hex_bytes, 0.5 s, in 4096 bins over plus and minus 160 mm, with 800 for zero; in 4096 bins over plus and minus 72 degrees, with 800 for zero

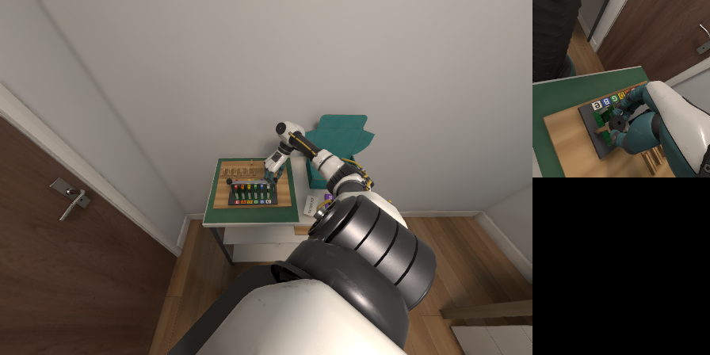R 41 628 525, 1 100 0, -79 0 -61, 20, tips 14 30 124, 24 64 125, 6 64 125, -10 40 65, -21 40 59. Base. Head -47 49. Camera 753, 0 76 65, 100 0 0

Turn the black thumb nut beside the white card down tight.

80B7F87F6800801C53F9480F8907B77F579C7DE7FF79E7D78017FF7CF80980E7D3800800800800800
